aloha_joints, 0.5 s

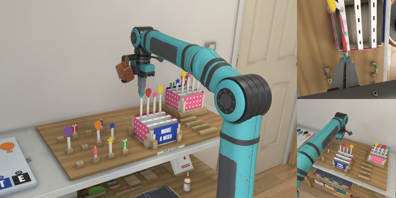R joints 26 -2 89 0 93 -98, 579 -249 224, 0 0 -100, -95 30 0, 2. Base. Camera -136 785 654, 51 -78 -35, -83 -56 4
[0.449, -0.029, 1.547, 0.002, 1.622, -1.710, 0.02, 0.000, 0.000, 0.000]

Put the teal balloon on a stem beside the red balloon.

[0.451, -0.030, 1.549, 0.002, 1.623, -1.711, 0.17, 0.000, 0.000, 0.000]
